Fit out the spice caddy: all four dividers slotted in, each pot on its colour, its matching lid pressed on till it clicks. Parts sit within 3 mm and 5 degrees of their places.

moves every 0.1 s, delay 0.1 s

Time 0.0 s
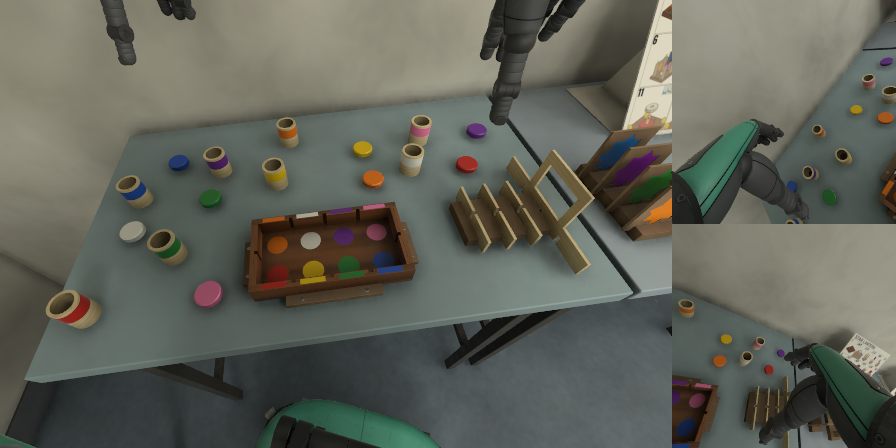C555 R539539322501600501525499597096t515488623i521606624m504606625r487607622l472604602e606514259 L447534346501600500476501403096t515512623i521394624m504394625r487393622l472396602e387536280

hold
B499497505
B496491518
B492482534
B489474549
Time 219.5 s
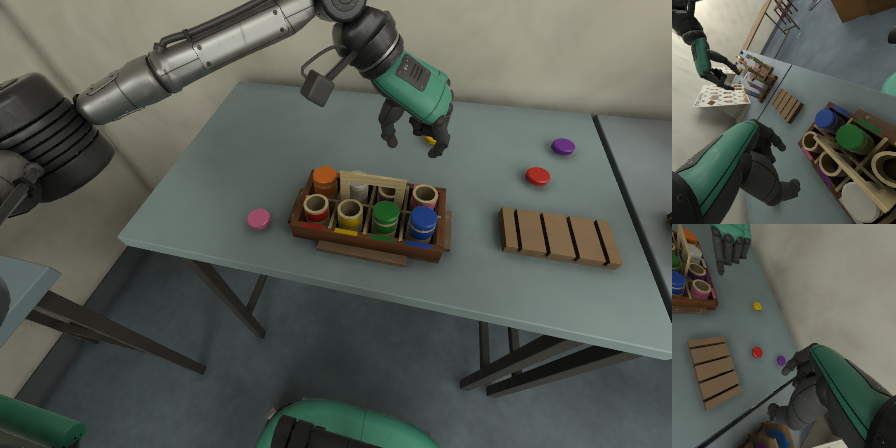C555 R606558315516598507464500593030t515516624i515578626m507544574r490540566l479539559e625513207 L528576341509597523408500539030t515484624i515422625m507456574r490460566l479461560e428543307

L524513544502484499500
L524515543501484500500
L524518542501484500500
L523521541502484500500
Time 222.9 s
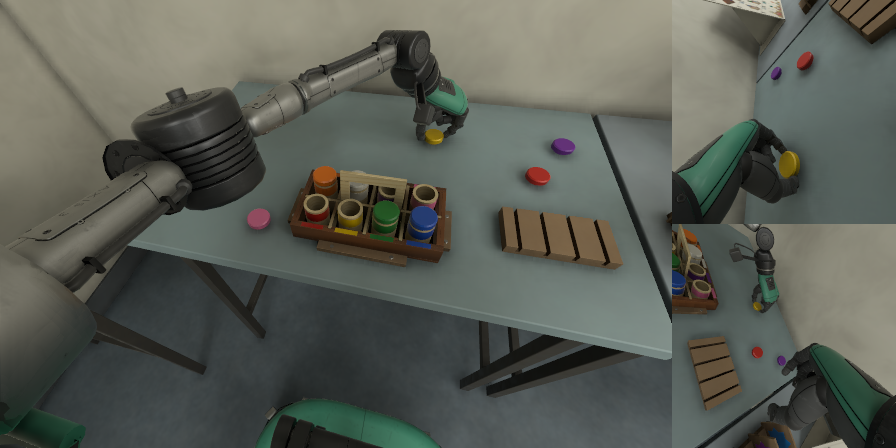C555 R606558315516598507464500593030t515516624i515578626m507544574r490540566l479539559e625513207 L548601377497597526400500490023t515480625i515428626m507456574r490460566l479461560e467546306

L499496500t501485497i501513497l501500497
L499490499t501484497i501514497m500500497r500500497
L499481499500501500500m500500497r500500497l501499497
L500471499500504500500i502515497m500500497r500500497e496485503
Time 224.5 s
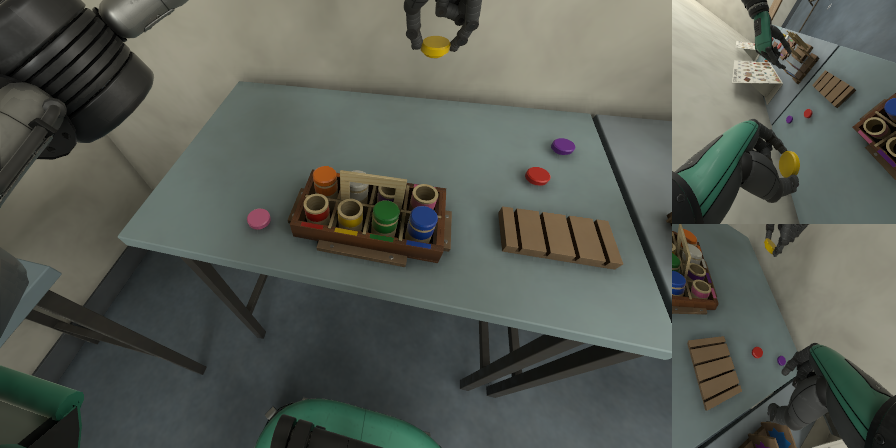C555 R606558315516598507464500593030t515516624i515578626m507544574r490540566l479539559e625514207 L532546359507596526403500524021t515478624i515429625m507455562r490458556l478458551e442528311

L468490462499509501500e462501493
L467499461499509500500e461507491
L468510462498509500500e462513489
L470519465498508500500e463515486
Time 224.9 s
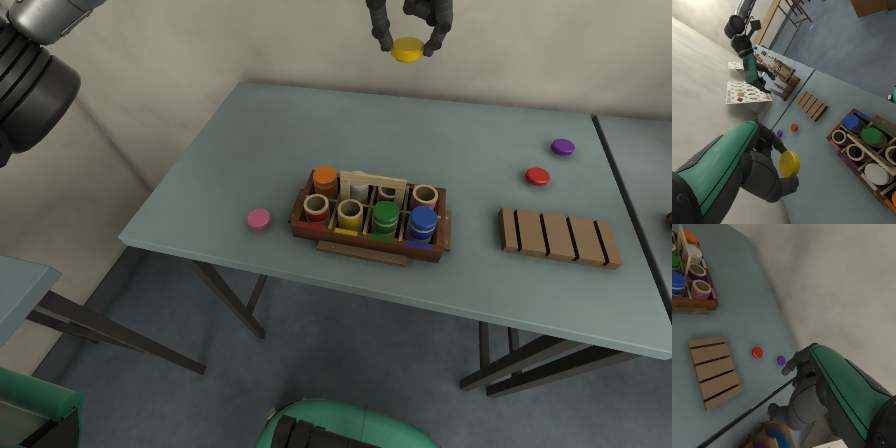C555 R606558315516598507464500593030t515516624i515578626m507544574r490540566l479539559e625514207 L519541343510596526407500536021t515478624i515429625m507455562r490458556l478458551e425529308

L473528468498508500500
L477535472499509500500
L481542477499509501500
L485547482499509501500
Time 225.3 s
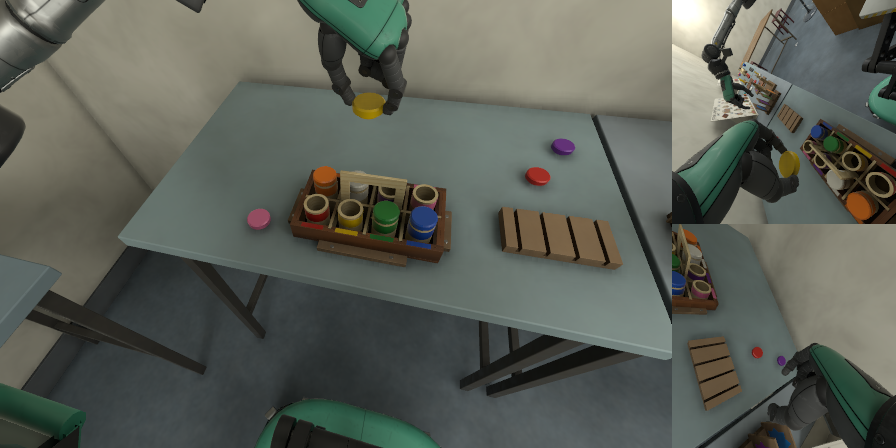C555 R606558315516598507464500593030t515516624i515578626m507544574r490540566l479539559e625514207 L507552329513596524412500548021t515478624i515429625m507455562r490458556l478458551e410536301

L490549487499509500500
L493550492499508500500e490515490
L495545495499507500500e493512492
L498536497500505500500
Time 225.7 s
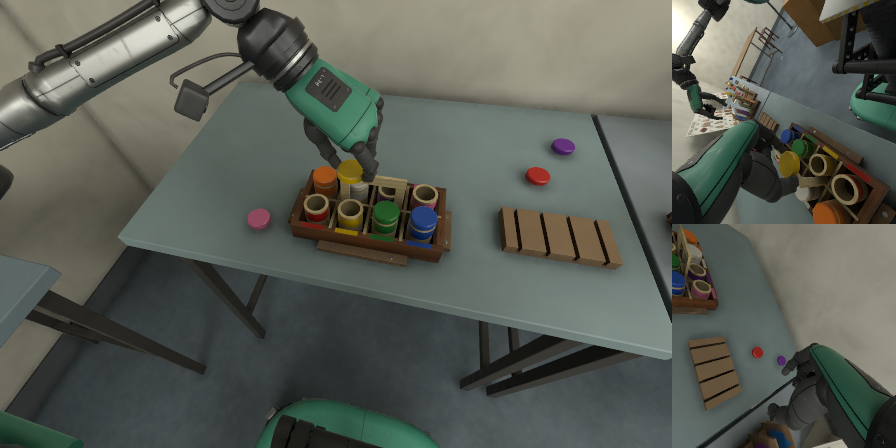C555 R606558315516598507464500593030t515516624i515578626m507544574r490540566l479539559e625514207 L502573323515597521419500559021t515478624i515429625m507455562r490458556l478458551e404543296

L499524499500503500500
L500512500
L500504500
hold
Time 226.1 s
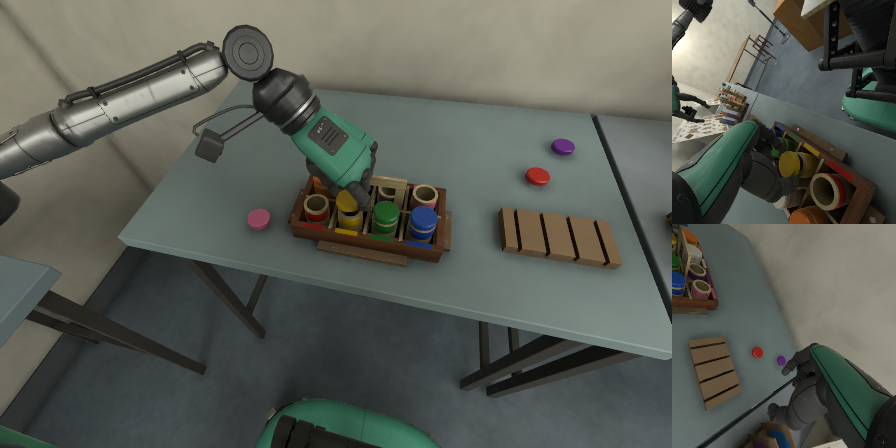C555 R606558315516598507464500593030t515516624i515578626m507544574r490540566l479539559e625514207 L502585322516597520422500563021t515478624i515429625m507455562r490458556l478458551e403547294

hold
hold
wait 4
L501500499
L501501499
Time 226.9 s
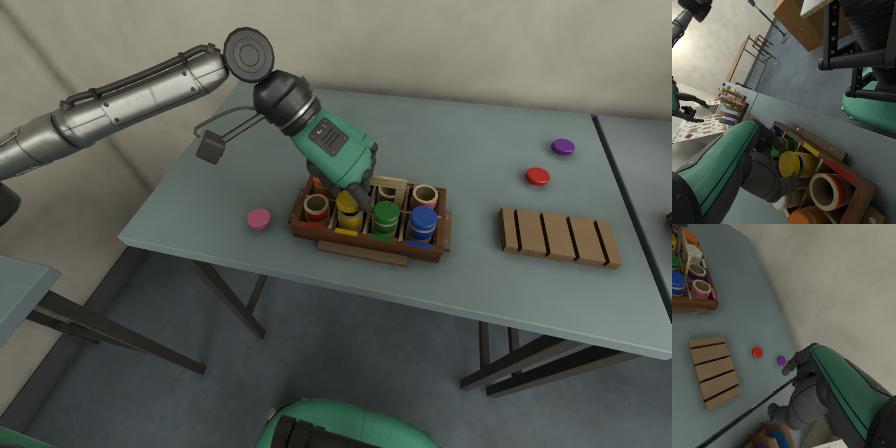C555 R606558315516598507464500593030t515516624i515578626m507544574r490540566l479539559e625513207 L502585322516597520422500563021t515478624i515429625m507455562r490458556l478458551e403547294

L501505499
L500507499
L500506499
hold
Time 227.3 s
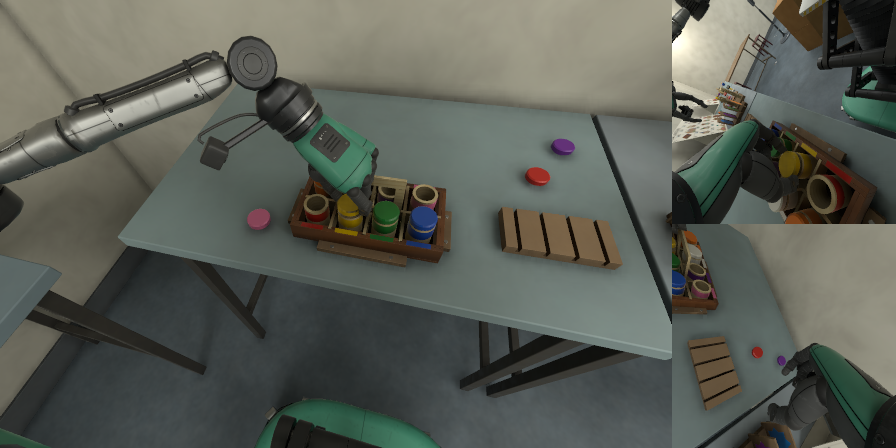C555 R606558315516598507464500593030t515516624i515578626m507544574r490540566l479539559e625513207 L502587322516597520422500563021t515478624i515429625m507455562r490458556l478458551e403548294

L500501500
hold
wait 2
Lt500492499i501507499
Lt499500500i500501500
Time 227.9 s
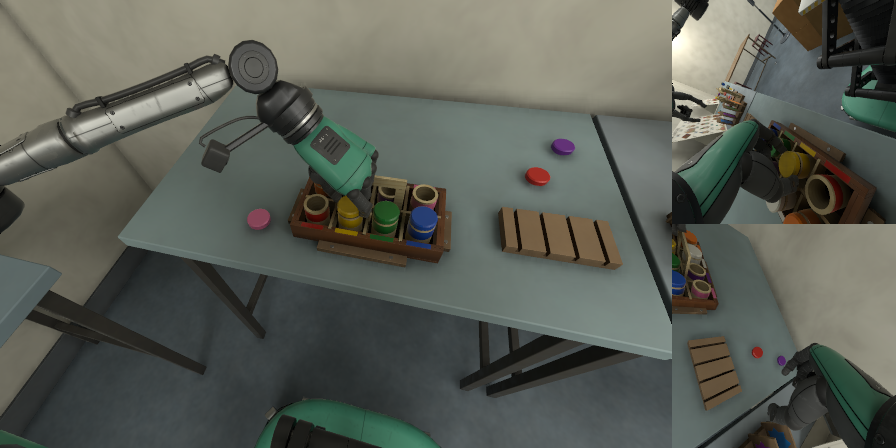C555 R606558315516598507464500593030t515516624i515578626m507544574r490540566l479539559e625513207 L502588322516597520422500563021t515478624i515429625m507455562r490458556l478458551e403548294

Lt500501500i500499500
Lt500502500i500499500
Lt500502500i500498500
Lt500502500i500497500
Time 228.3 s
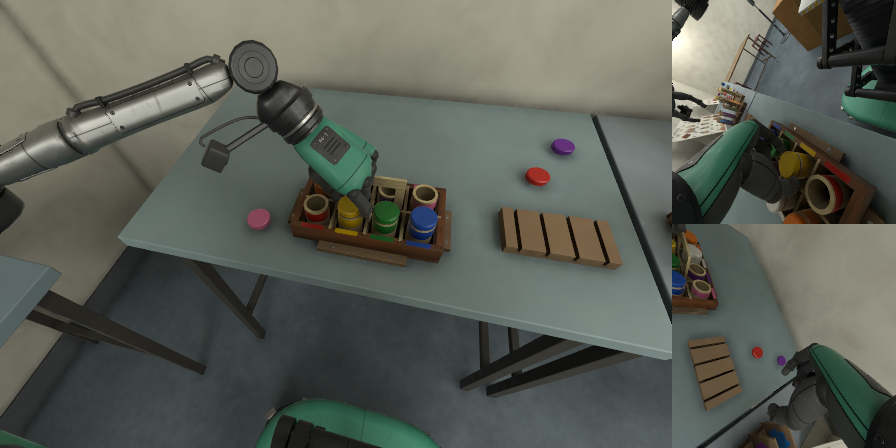C555 R606558315516598507464500593030t515516624i515578626m507544574r490540566l479539559e625514207 L502588322516597520422500563025t515481625i515427626m507455562r490458556l478458551e403548294

Lt500504500i500495500m500501504r500500503l501502502
Lm500501506r500501504l500501502
Lt500502500m500500507r500502507l500501504
Lm500500506l500501503
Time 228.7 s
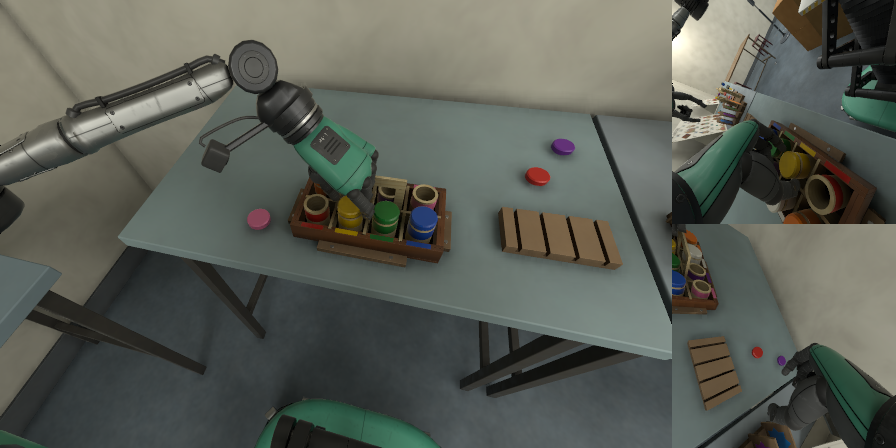C555 R606558315516598507464500593030t515516624i515578626m507544574r490540566l479539559e625513207 L502588322516597520422500563030t515484625i515422626m507456567r490459559l478459553e403548294

L500494500m500500506r500500504l501502505
L499485500r500500502l501501504
L494478503500496500500r500500502l501501504
L484476509500490500500r500500502
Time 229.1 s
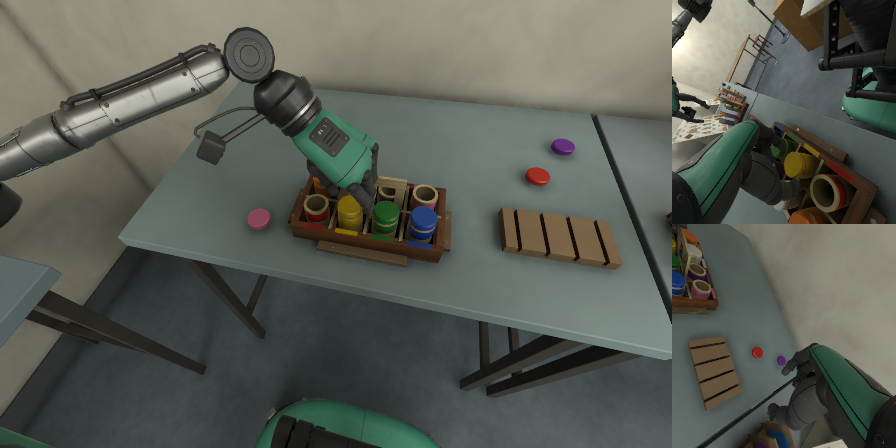C555 R606558315516598507464500593030t515516624i515578626m507544574r490540566l479539559e625513207 L502583322516597520422500562030t515484625i515422626m507456574r490460564l478461558e403548294

L475478513499486500500
L471481515499483500500
L470484516499481500500
L469486517498481500500
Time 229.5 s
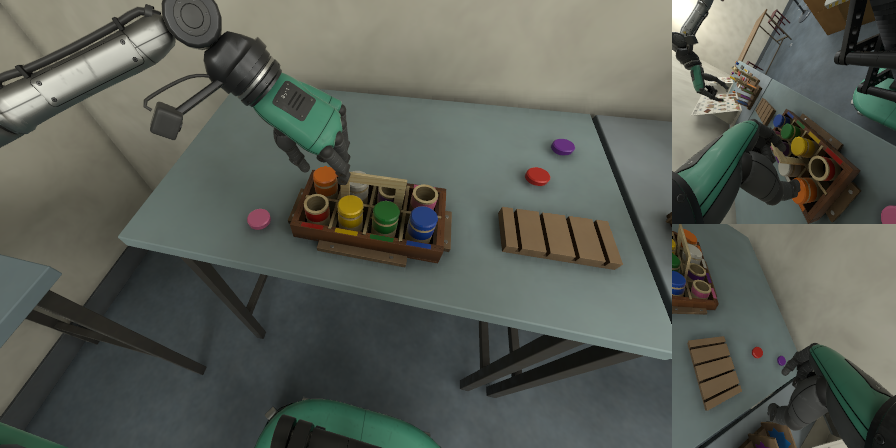C555 R606558315516598507464500593030t515516624i515578626m507544574r490540566l479539559e625514207 L491574328512597523410501543031t515484625i515422626m507456574r490459566l479461560e396543289

L469488517498482501500e481485482
L469489516499481501500
L470489517499481500500
L470490517499482500500
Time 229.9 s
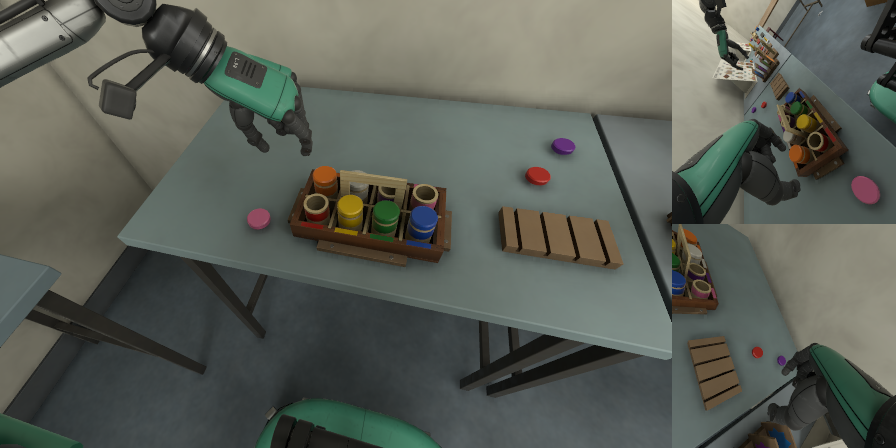C555 R606558315516598507464500593030t515516624i515578626m507544574r490540566l479539559e625513207 L477569335505597523401501515031t515484625i515422626m507456574r490459566l479461560e388537281

L469490517499481500500
L469490517499481501500
L469491517499482501500
L469491517499482500500
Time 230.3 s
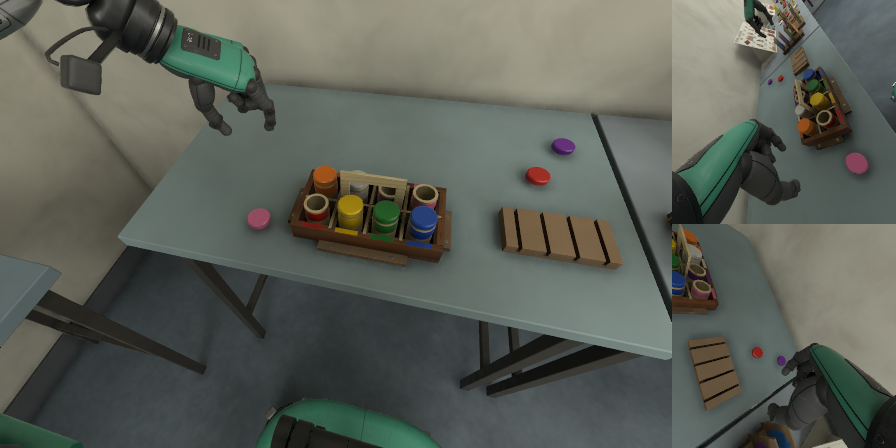C555 R606558315516598507464500593030t515516624i515578626m507544574r490540566l479539559e625514207 L463565343498598521401501487031t515484625i515422626m507456574r490459566l479461560e383533275

L469491517499481500500
L470492517499481501500
L470492517499481501500
L470492516499481500500
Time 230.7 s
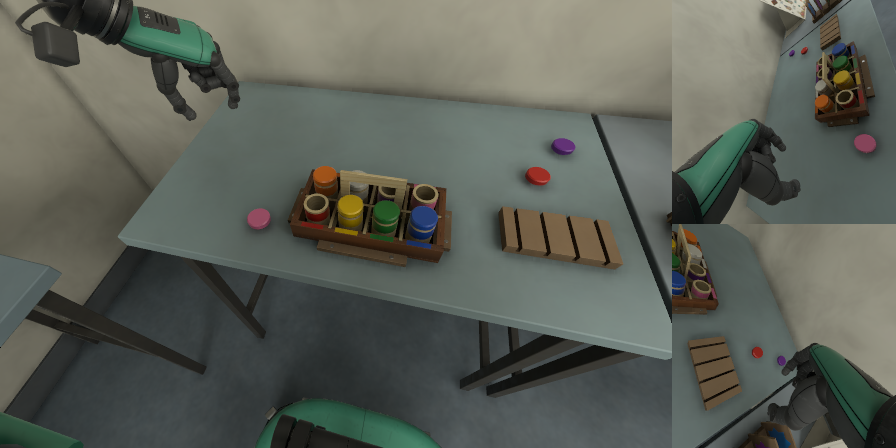C555 R606558315516598507464500593030t515516624i515578626m507544574r490540566l479539559e625514207 L450561350493598518408501460031t515484625i515422626m507456574r490459566l479461560e380531270

L471493515499483500500
L476494513499486500500
L483495510500490501500
L489497507500493501500
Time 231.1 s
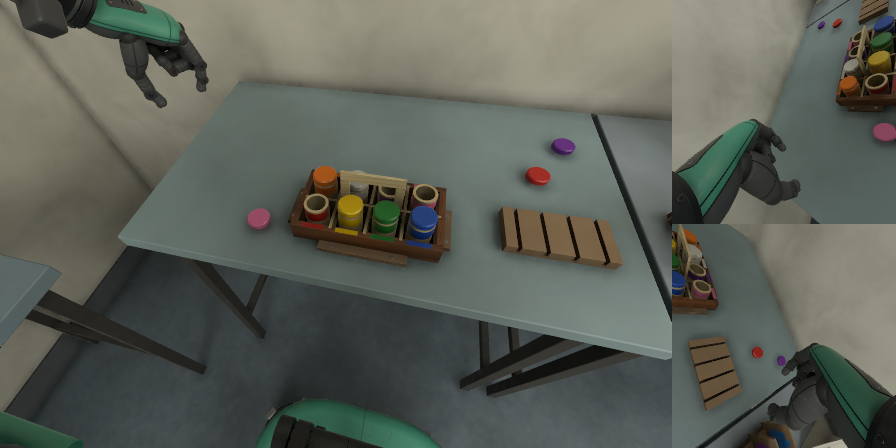C555 R606558315516598507464500593030t515516624i515578626m507544574r490540566l479539559e625514207 L438558357490598514421500439031t515484625i515422626m507456574r490459566l479461560e379530268

L494498504500496500500
L497499501500498500500
hold
hold
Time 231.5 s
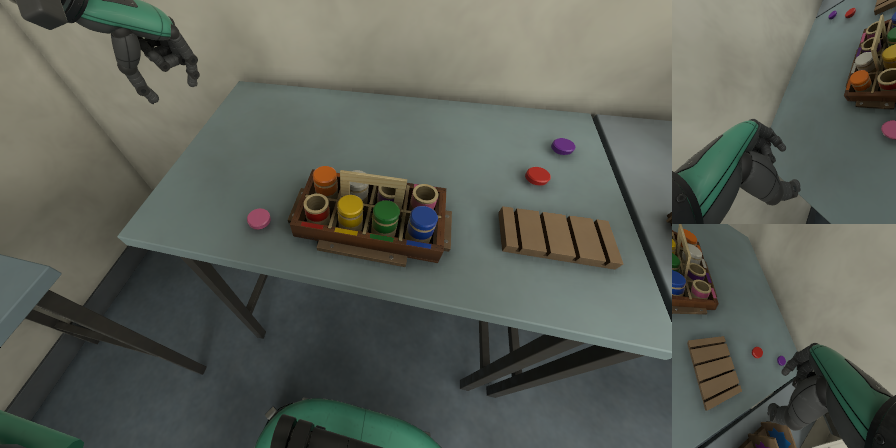C555 R606558315516598507464500593030t515516624i515578626m507544574r490540566l479539559e625513207 L435558358488598513424500435031t515484625i515422626m507456574r490459566l479461560e379530268

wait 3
R500500501 L500498500
R500503506500501500500 L500492500
R501507513499501501500 L501487500
R501513522499502502500e497489522
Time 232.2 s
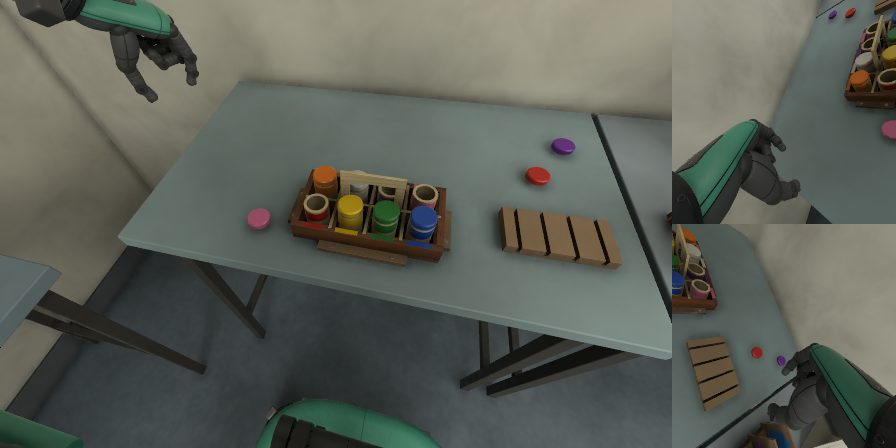C555 R606559316516598507464500593030t515516624i515578626m507544574r490540566l479539559e625512208 L435556358488598513424500435031t515484625i515422626m507456574r490459566l479461560e379530268

R502519531499502502500e496492532 L501501501
R503524538499502503500e495498539 L500508501
R504526543500502504500e494507544 L500511500
R504527545500502504500e492512545 L500508499
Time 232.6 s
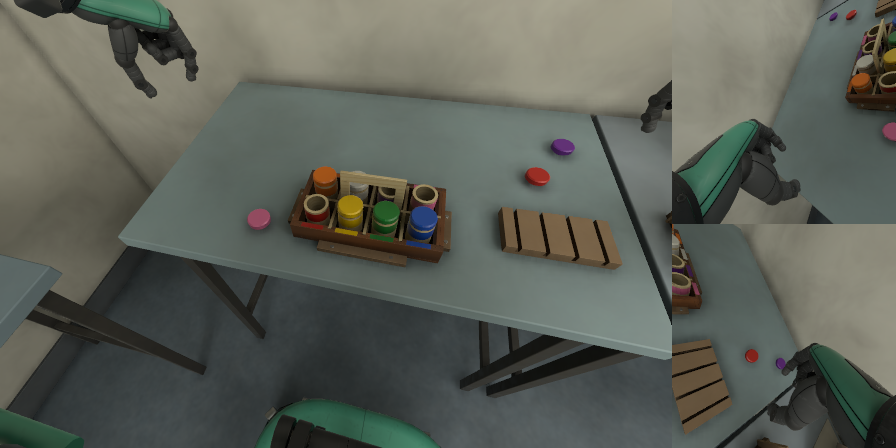C555 R606566328513599504467501594030t515516624i515578626m507544574r490540566l479539559e623509222 L436556358488598513424500435031t515484625i515422626m507456574r490459566l479461560e380530269

R504528544499503504500
R504528543499503504500
R504528544500502503500
R504529543500502503500
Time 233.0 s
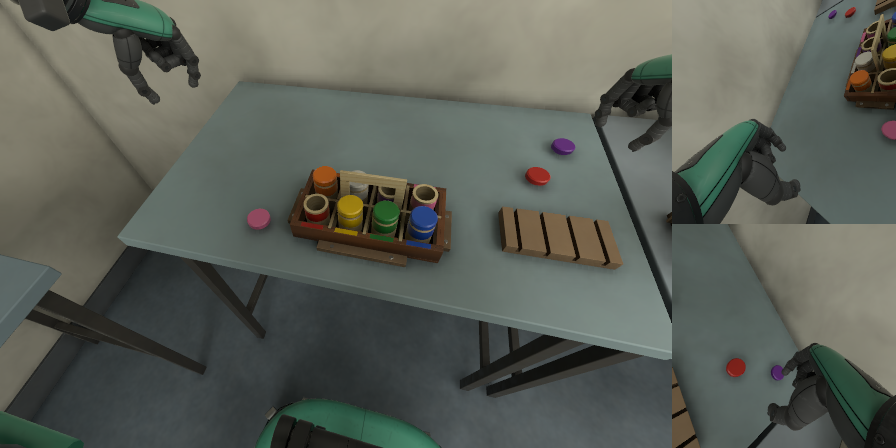C555 R608578347506600501470501595030t515516624i515578626m507544574r490540566l479539559e617514242 L436558358488598513424500435031t515484625i515422626m507456574r490459566l479461560e379530268

R504530541500503503500
R503528531500502503500
R502523520500501502500
R502514509
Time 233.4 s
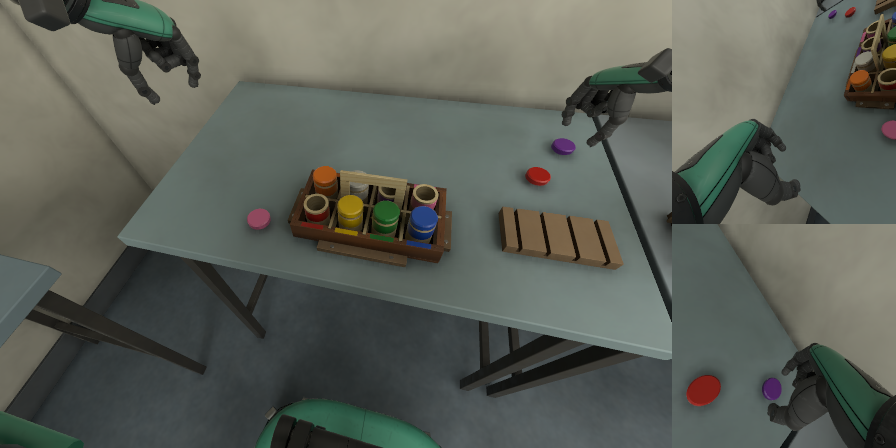C555 R609591364501600499473501596030t515516624i515578626m507544574r490540566l479539559e607525260 L436558358488598513424500435031t515484625i515422626m507456574r490459566l479461560e379530268

R501506502
hold
hold
hold
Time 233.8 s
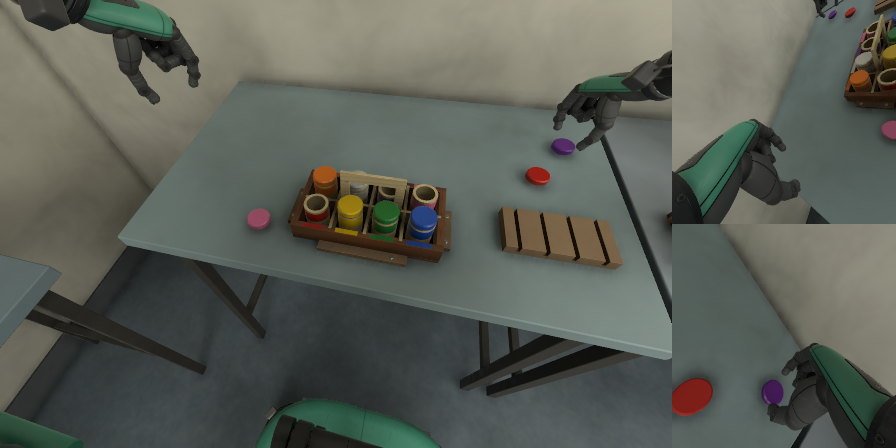C555 R609595366500600499473501596030t515516624i515578626m507544574r490540566l479539559e604529264 L436558358488598513424500435031t515484625i515422626m507456574r490459566l479461560e379530268

hold
hold
R501502499
R502505498
R502510498
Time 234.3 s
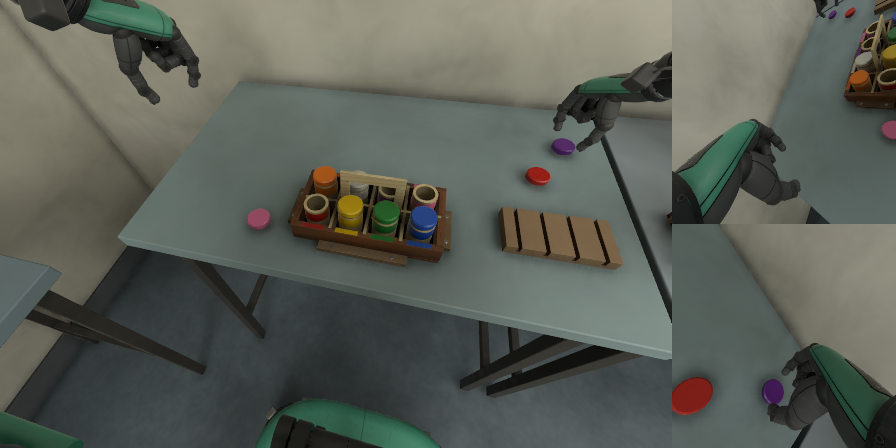C555 R609596366500600499473501596030t515516624i515578626m507544574r490540566l479539559e604529263 L436558358488598513424500435031t515484625i515422626m507456574r490459566l479461560e379530268

R501513499
R500511499
R500506500
hold
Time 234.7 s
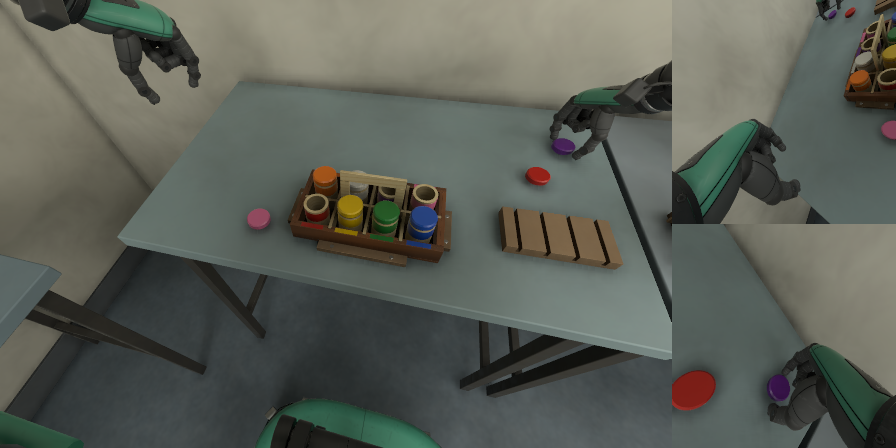C555 R610600366500600499473501596030t515516624i515578626m507544574r490540566l479539559e604532263 L436558358488598513424500435031t515484625i515422626m507456574r490459566l479461560e379530268

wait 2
Rt500505500i500494499
hold
Ri500495500
Rt500504500i500496500
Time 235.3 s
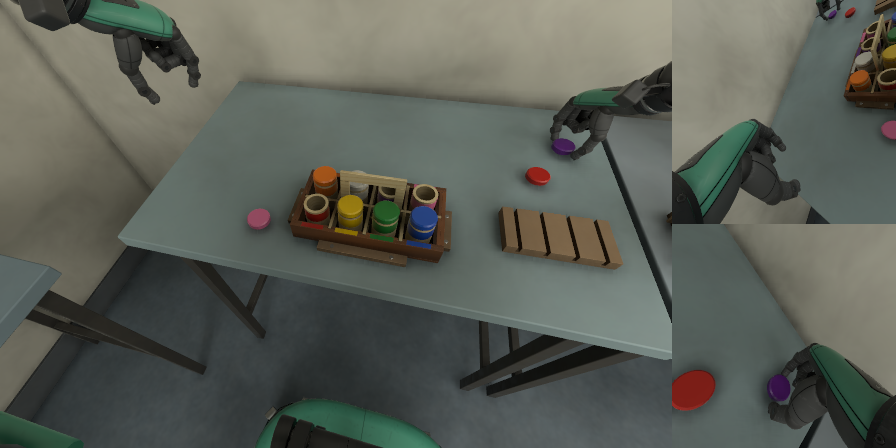C555 R610601366500600499473501596025t515519624i515573625m507544574r490540566l479539559e604532264 L436558358488598513424500435031t515484625i515422626m507456574r490459566l479461560e379530268

hold
Rt500501500i500498500
Rt500507499i501493499m500500499r500501498l500500499
Rt500512497i501488497m500500497r500500497l500500497
R499497499t501514497i502487497
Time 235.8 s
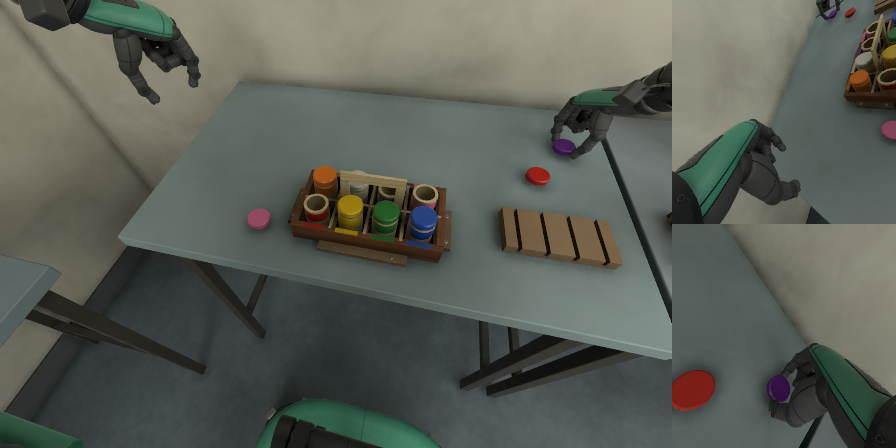C555 R610601366500600499473501596022t515520624i515571625m507544574r490540566l479539559e604532264 L436558358488598513424500435031t515484625i515422626m507456574r490459566l479461560e379530268

R497492498500499500500t501515497i501486497m500500497r500500497
R490486496500498500500m500500497r500500497l501501498
R479483492500496500500m500500497r500500497l501501498
R468482488500493500500i502486497m500500497r500500497l500501498
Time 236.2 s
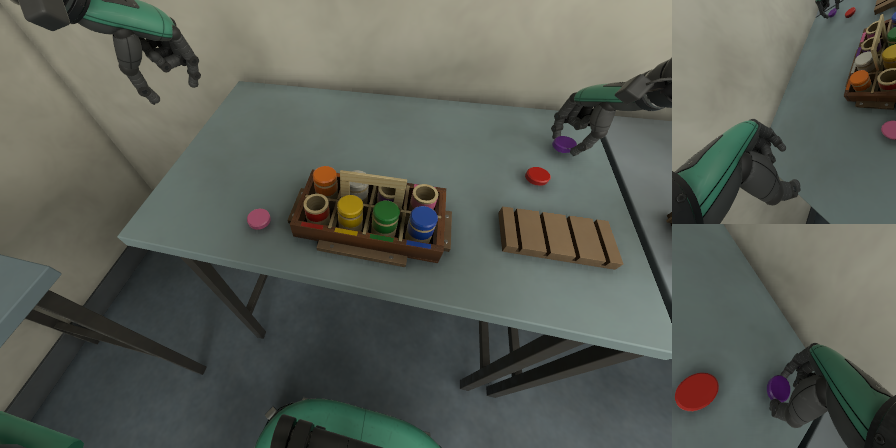C555 R608598365500600499472501596021t515522624i515571625m507544570r490540562l479540556e605529262 L436558358488598513424500435031t515484625i515422626m507456574r490459566l479461560e379530268

R458483484500491500500
R451484481500490501500m500500497r500500497l500500498
R449486480500490501500
R449488480500490500500m500500497r500501498l500501498
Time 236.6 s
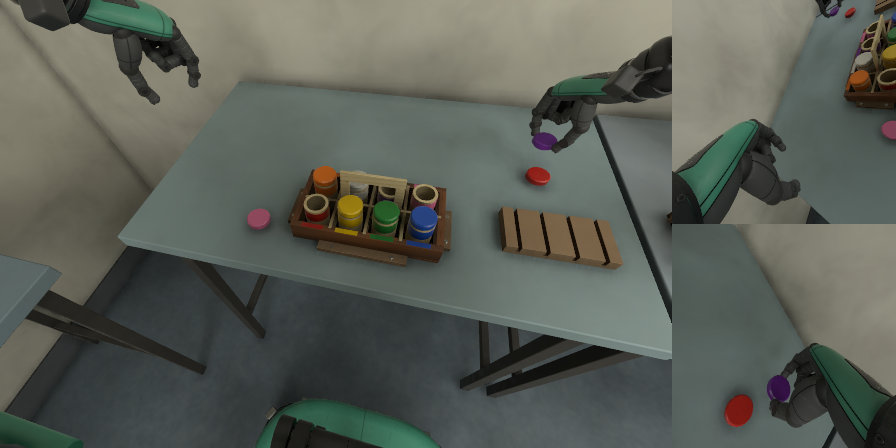C555 R590591359501600500460500592021t515522624i515571625m507544567r491540559l479541554e610521257 L436558358488598513424500435031t515484625i515422626m507456574r490459566l479461560e379530268

R448489480500490500500
R448490481499490501500
R449491481499490501500m500501499r499501499l500500499
R449492480500490500500e492485505
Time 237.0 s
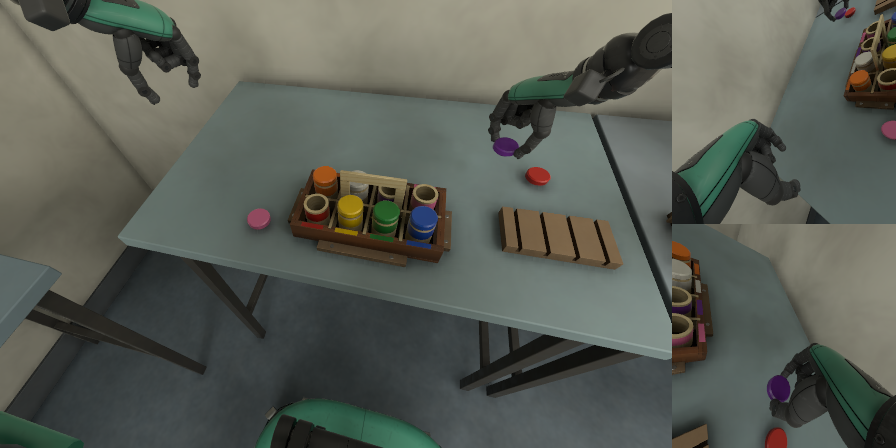C555 R568586350501600500447500585021t515522624i515570625m507544564r491541557l478542552e610515255 L436558358488598513424500435031t515484625i515422626m507456574r490459566l479461560e379530268

R448492480500490500500
R448493480500490501500r500502499e485482509
R448493481500490501500e479476511
R448495480500490500500e473472512
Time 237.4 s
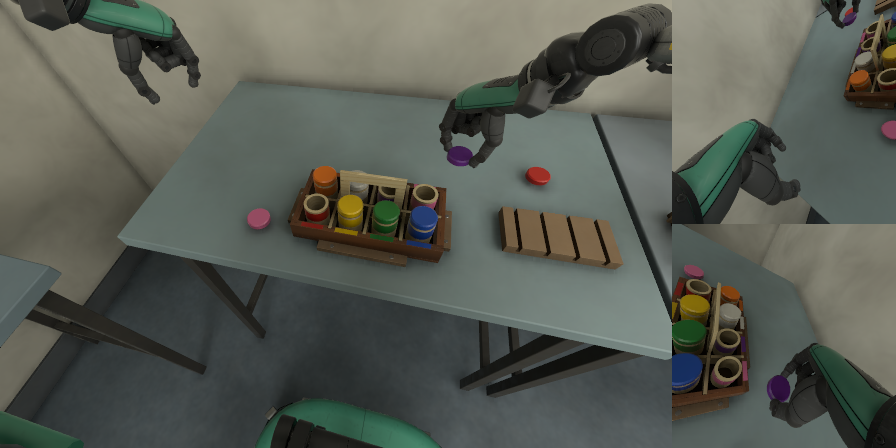C555 R545583342501600501435500576021t515522624i515570625m507545563r490542556l478542551e605508257 L436558358488598513424500435031t515484625i515422626m507456574r490459566l479461560e379530268

R448498480499491500500e471475512
R456500483500492501500e473483512
R469506488500494501500
R483508493500496500500
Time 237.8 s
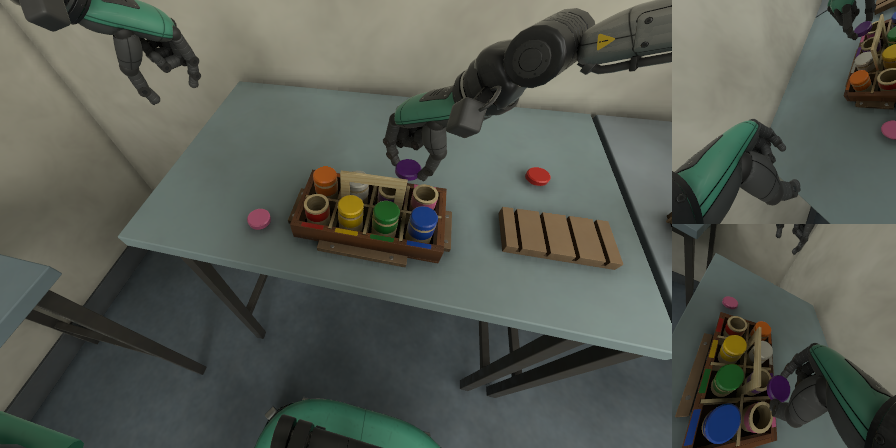C555 R524582334500600500425500566021t515522624i515570625m507545563r490543556l478541551e593497262 L436558358488598513424500435031t515484625i515422626m507456574r490459566l479461560e380530268

R494506497
R499503499
R500501500
hold
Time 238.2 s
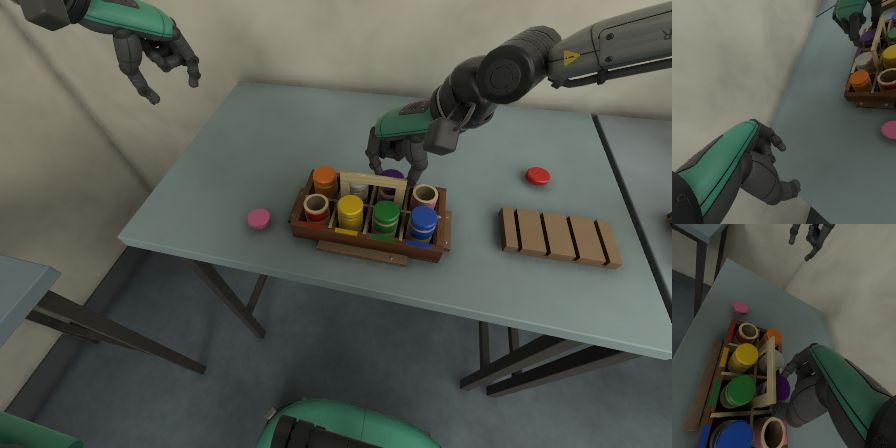C555 R519584332500600500423500563021t515522624i515570625m507545563r490543556l478541551e590496265 L436558358488598513424500435031t515484625i515422626m507456574r490459566l479461560e379530268

hold
Rt502514498
hold
hold
hold
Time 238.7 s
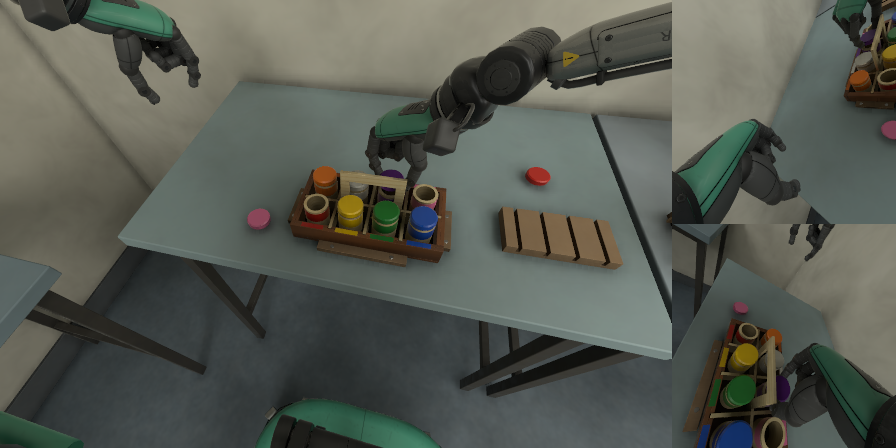C555 R519584332500600500423500563021t515522624i515570625m507545563r490543556l478541551e590497265 L436558358488598513424500435031t515484625i515422626m507456574r490459566l479461560e379530268

R501501500
R502503501
R502506501
R501508500
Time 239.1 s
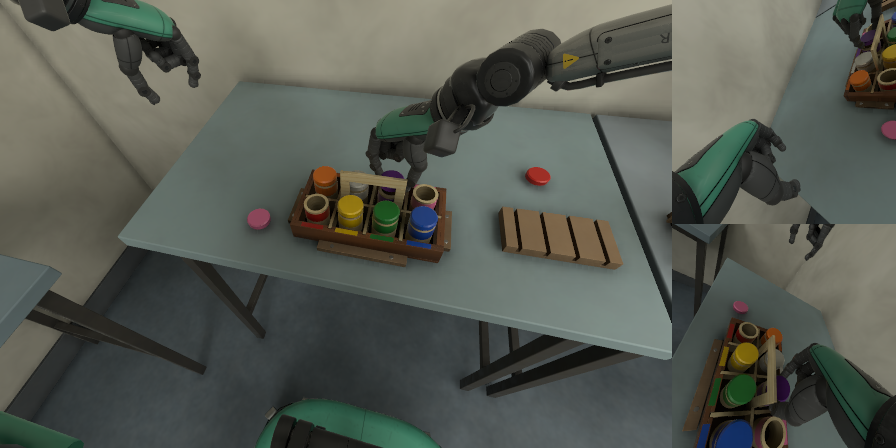C555 R519585332500600500423500563021t515522625i515570625m507545563r490543556l478541551e590497265 L436558358488598513424500435031t515484625i515422626m507456574r490459566l479461560e379530268

R500506500
R499503500
hold
hold
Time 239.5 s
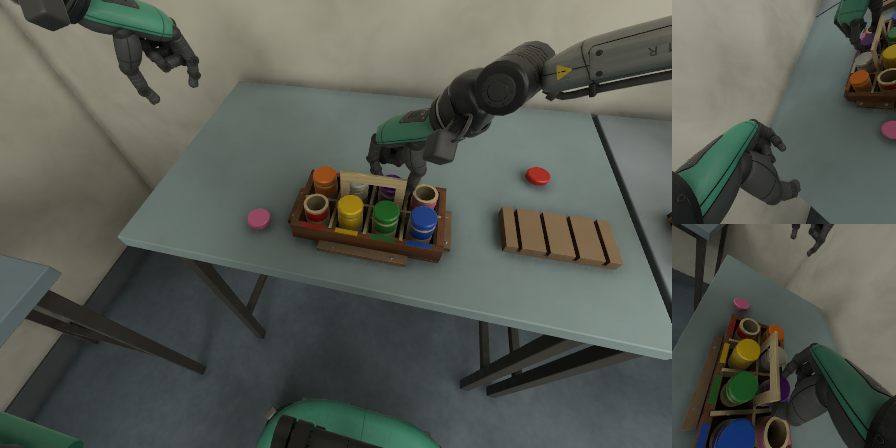C555 R520588332500600500423500563021t515522625i515570625m507545563r490543556l478541551e590498266 L436558358488598513424500435031t515484625i515422626m507456574r490459566l479461560e379530268

hold
Rt501507499i501493499
Rt499500500i500499500
Rt500499500i500501500
Rt500498500i500502500
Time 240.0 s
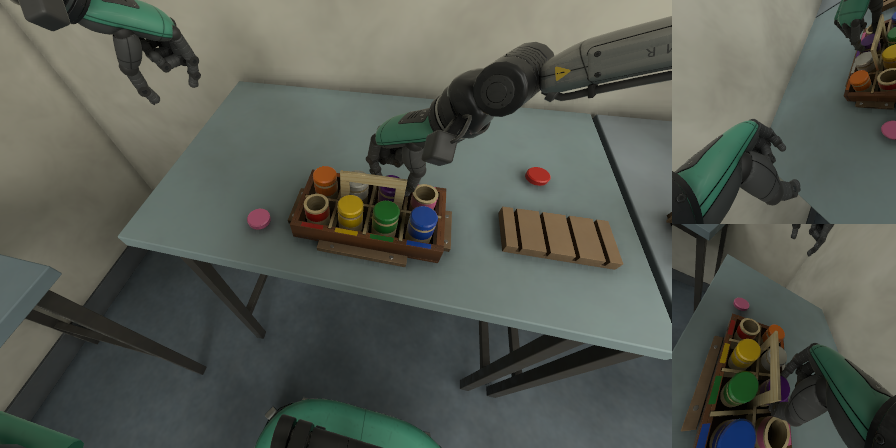C555 R519588332500600500423500563023t515520625i515571626m507545563r490543556l478541551e590498266 L436558358488598513424500435031t515484625i515422626m507456574r490459566l479461560e379530268

Rt500498500i500502500
Rt500498500i500503500
Rt500496500i500505500m500499504r500498504l500500502
Rm500498507l500499503
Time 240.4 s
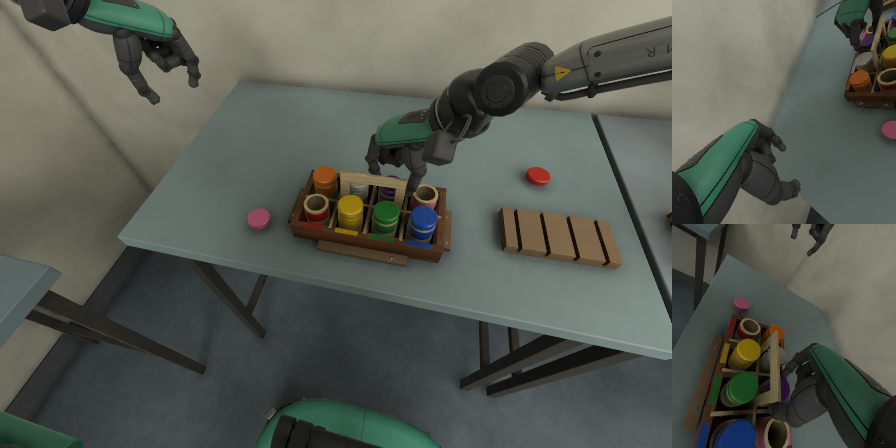C555 R519588332500600500423500563027t515518625i515574626m507545563r490543556l478541551e590498266 L436558358488598513424500435031t515484625i515422626m507456574r490459566l479461560e379530268

Rm500498508r500498507l501498506
Rm499500506
R501500499m499501504r500500504l500500503
Rm500501503r500500502l500500502
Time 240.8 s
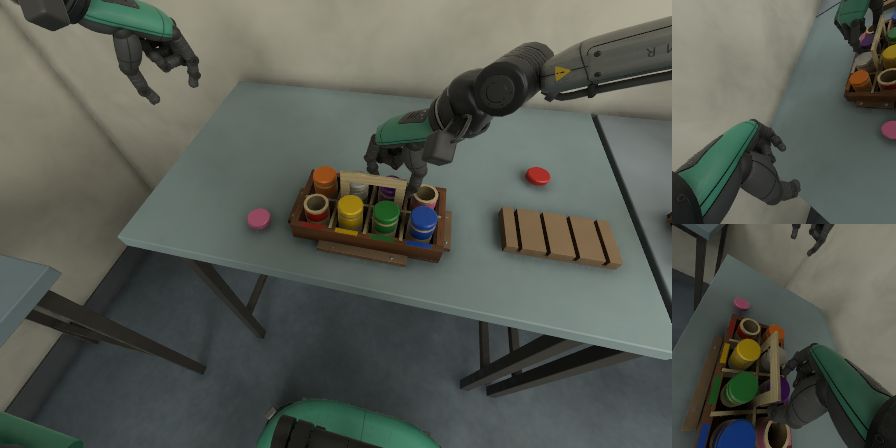C555 R519588332500600500423500563030t515515625i515578626m506543572r490541563l479539557e590498266 L436558358488598513424500435031t515484625i515422626m507456574r490459566l479461560e379530268

R502495499r500500502l500500502
R503486500m500500501
R513483502500501500500
R529489505r500500501
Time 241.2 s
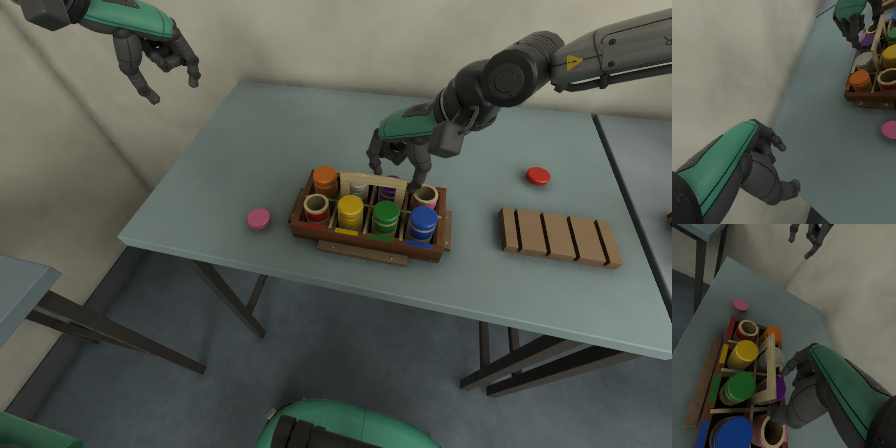C555 R521584332500600501423500563031t515515625i515578626m506544574r490541565l478540559e591497264 L436558358488598513424500435031t515484625i515422626m507456574r490459566l479461560e379530268

R543497508500501501500
R550502510500502501500
R551504511499502500500
R551505511499502499500
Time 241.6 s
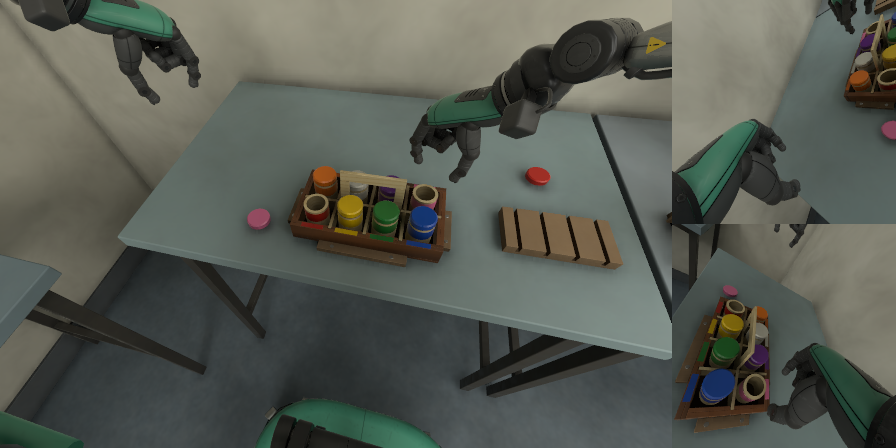C555 R539583336499600501424499565031t515515625i515578626m506544574r490541566l478540559e602502258 L436558358488598513424500435031t515484625i515422626m507456574r490459566l479461560e379530268

R550506510500502500500
R550507510500502500500
R551508510
R551509511500502500500
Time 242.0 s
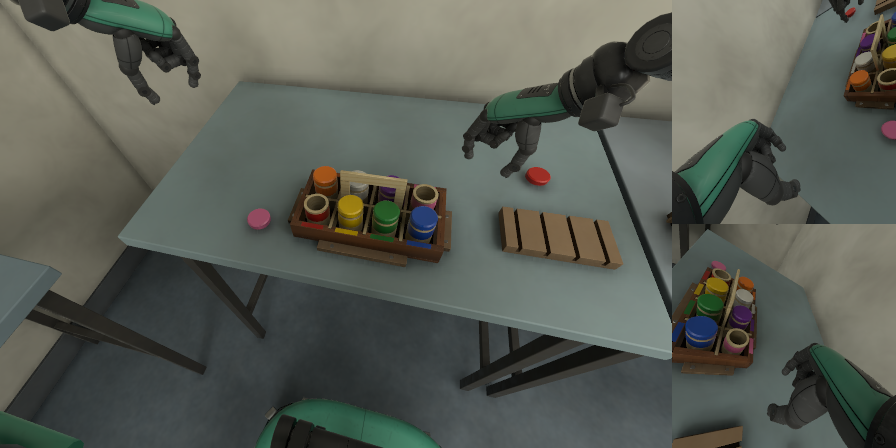C555 R562586340500600500426500567031t515515625i515578626m506544574r490541566l478540559e610511253 L436558358488598513424500435031t515484625i515422626m507456574r490459566l479461560e379530268

R550510511
R550511510500502499500
R543512508
R531514506
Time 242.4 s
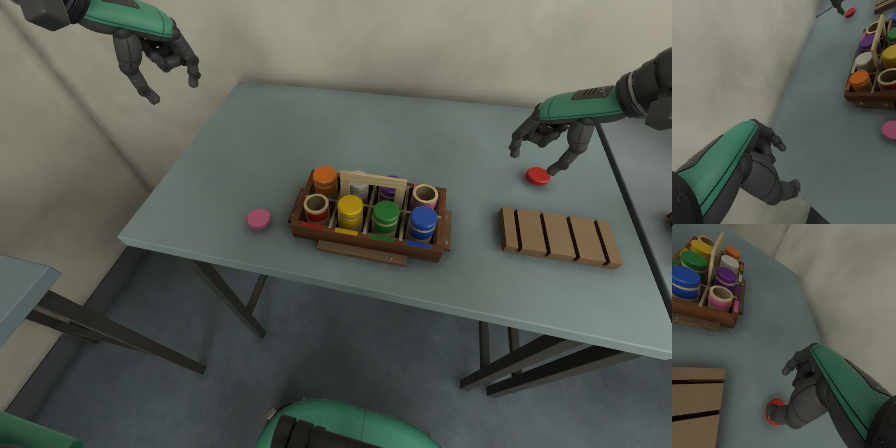C555 R584591345500600500428500569031t515515625i515578626m506544574r490541566l478540559e614519251 L436558358488598513424500435031t515484625i515422626m507456574r490459566l479461560e379530268

R518512504500501500500
R506507502
R501503500
hold
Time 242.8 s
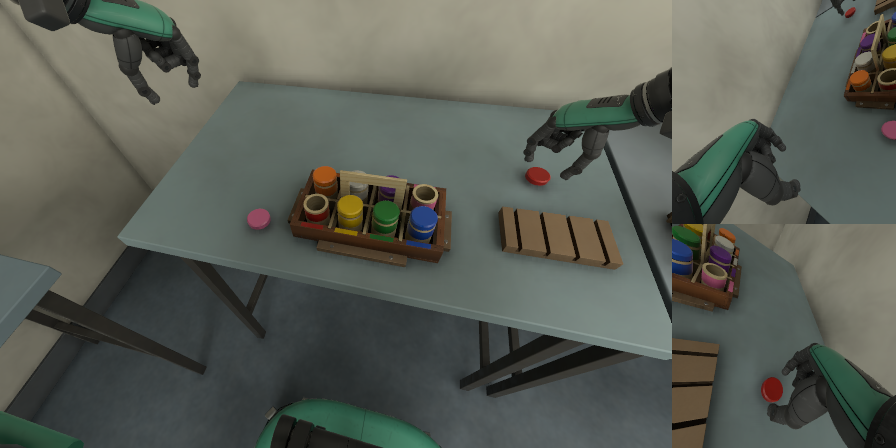C555 R590595346499600500428500570031t515515625i515578626m506544574r490541566l478540559e613523252 L436558358488598513424500435031t515484625i515422626m507456574r490459566l479461560e379530268

hold
hold
R499502500
R498505499
R498511499
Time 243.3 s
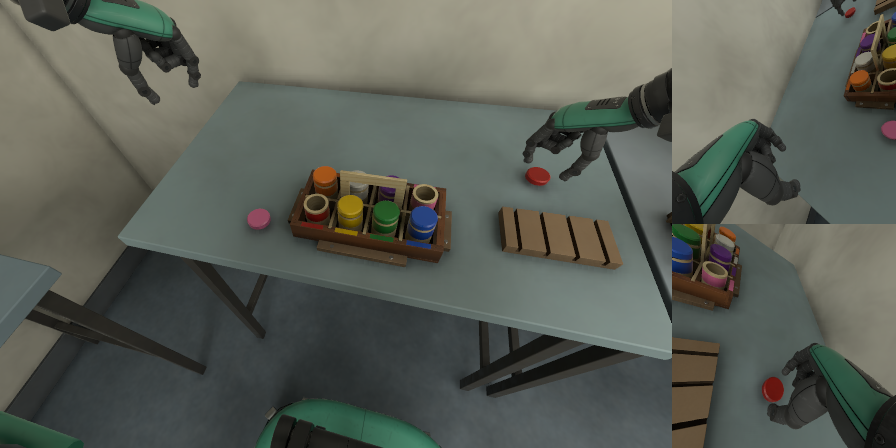C555 R590596346500600500429500570031t515515625i515578626m506544574r490541566l478540559e613523252 L436558358488598513424500435031t515484625i515422626m507456574r490459566l479461560e379530268

R500514500
R500511500
R500505500
hold
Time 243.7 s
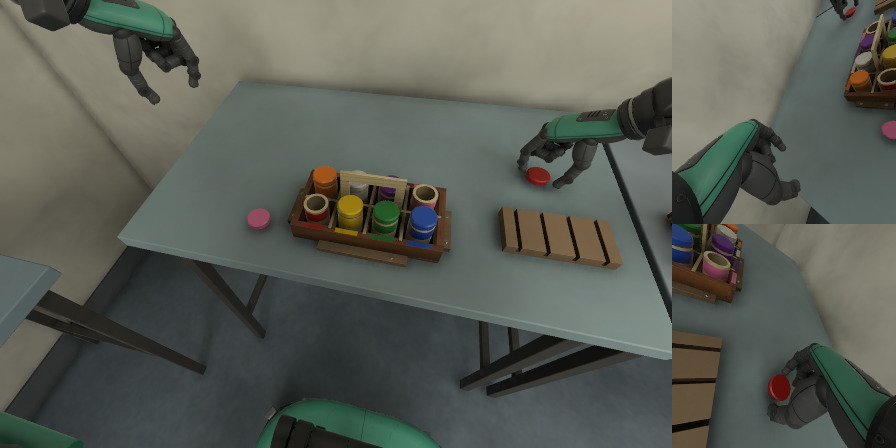C555 R590601346500600500429500570031t515515625i515578626m506544574r490541566l478540559e613526253 L436558358488598513424500435031t515484625i515422626m507456574r490459566l479461560e379530268

hold
R500500500
hold
Rt500504500i500497500
Rt500506500i500495500
Ri500495500
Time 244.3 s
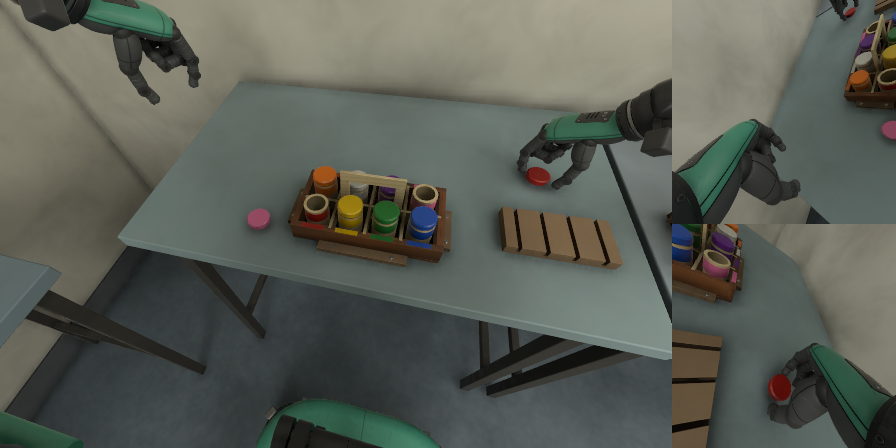C555 R590601346500600500429500570028t515517625i515577626m506544574r490541566l478540559e613526253 L436558358488598513424500435031t515484625i515422626m507456574r490459566l479461560e379530268

Rt500505500i500495500
Rt500505500i500494500
Rt500502500i500497500
Rt500505499i500494499r500500499
Rt501511497i501489497m500500497r500500497l501500498
R499499499t501515496i502485496
R497495499i502486497m500500497r500500497l501500497
